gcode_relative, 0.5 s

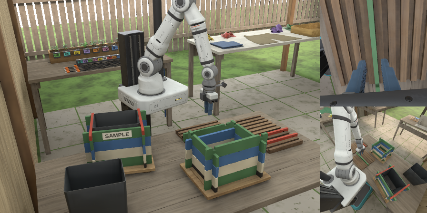R 371 165 162, 0 0 -100, 98 -18 0, 23. Base. Camera 1488 -856 880, -77 49 -41, 55 83 -3

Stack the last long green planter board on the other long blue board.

G91 G1 X0.4 Y0.3 Z-81.5 A0.2 B-0.1 C0.0 S23.5
